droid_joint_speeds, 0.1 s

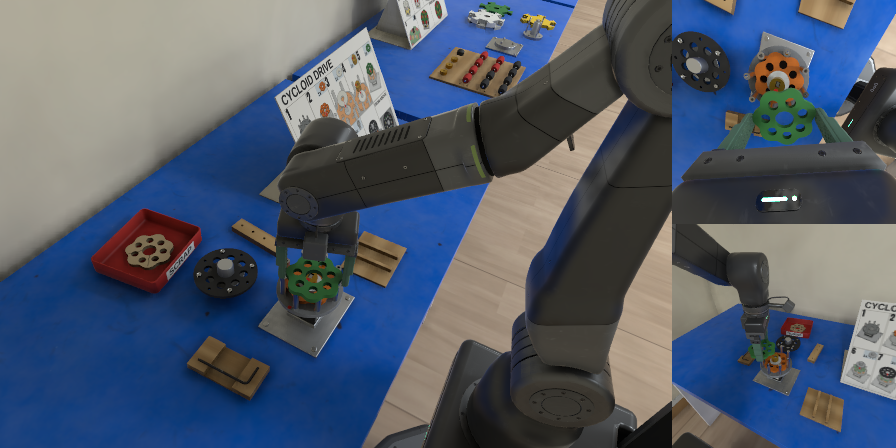R joints -10 17 105 0 57 79, 422 1 160, 0 1 -100, -93 -36 0, 88. Torso joints 414. Base. Camera 220 444 736, 27 -67 -69, -89 -45 9

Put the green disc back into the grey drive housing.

[0.28, 0.24, -0.14, 0.00, -0.10, -0.28, 0.29, 0.000, 0.000, 0.000, 0.00]
